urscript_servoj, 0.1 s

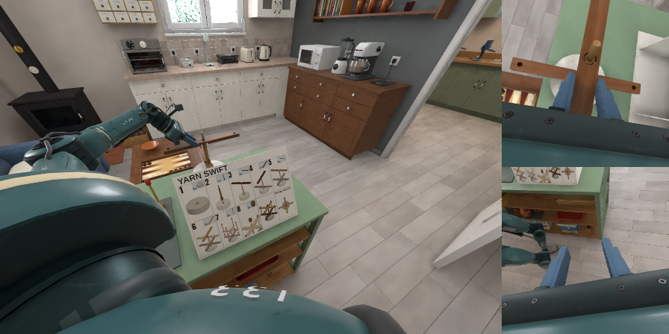R joints 65 64 -44 64 -62 99 -76, 500 -405 346, 12 73 -68, 99 -16 0, 48. L joints 39 77 -35 56 -66 67 -64, 491 610 229, 56 -32 -77, -49 -87 0, 30. Torso joints 435. Base. Head 34 40. Camera 100 47 622, 64 43 -64, 56 -83 0
servoj([1.1413, 1.1241, -0.7720, 1.1256, -1.0813, 1.7280, -1.3331]) # right
rq_move(145) # right
servoj([0.6737, 1.3377, -0.6142, 0.9729, -1.1443, 1.1670, -1.1131]) # left
rq_move(186) # left
set_torso([0.435])
set_base([0.000, 0.000, 0.0000])
set_head([0.5901, 0.6987])

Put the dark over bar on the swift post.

servoj([0.6483, 1.3211, -0.6150, 0.9548, -1.1314, 1.1442, -1.1411]) # left
rq_move(255) # left
set_base([0.000, 0.000, 0.0004])
set_head([0.5887, 0.6987])
